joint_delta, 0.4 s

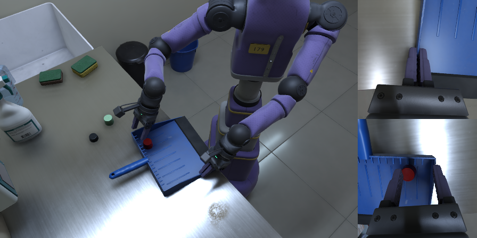R joints 8 55 1 104 -144 89 54, 346 -394 78, 31 -30 -90, -71 -71 0, 45. L joints 57 -15 -65 39 -134 43 -5, 444 -167 23, 37 -50 -78, -80 -60 0, 3. Torso joints 464. Camera 831 -200 843, -58 -7 -81, -12 99 0

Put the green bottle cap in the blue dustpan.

R301542734444572408371513 L501503500507500505503497 T499
